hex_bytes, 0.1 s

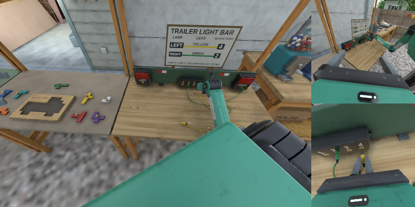R 343 606 653, 5 74 68, 100 2 -9, 13. L -447 230 251, 81 23 54, 53 9 -84, 110. Base. Camera 662, 0 77 64, 100 0 0

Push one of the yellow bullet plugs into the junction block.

8417FE83A800800800FFF7FD7FE7FB800800800000800800800
